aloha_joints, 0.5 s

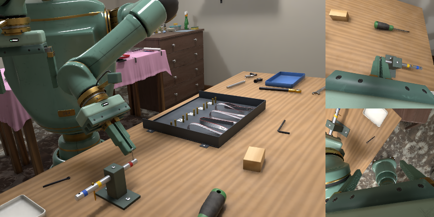R joints 123 13 -97 92 -103 106 -137, 477 -11 224, 0 0 -100, 0 -100 0, 110. L joints 116 21 -125 100 89 -100 158, 601 201 88, 53 46 -71, 66 -75 0, 4. Torso joints 247. Camera 1179 199 379, -93 14 -34, 17 98 -7
[2.021, 0.375, -2.178, 1.754, 1.555, -1.738, 2.760, 0.03, 2.151, 0.231, -1.693, 1.602, -1.795, 1.853, -2.389, 1.00, 0.247]

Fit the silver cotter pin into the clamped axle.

[1.991, 0.366, -2.188, 1.741, 1.524, -1.724, 2.771, 0.01, 2.149, 0.231, -1.694, 1.602, -1.796, 1.852, -2.389, 1.00, 0.247]
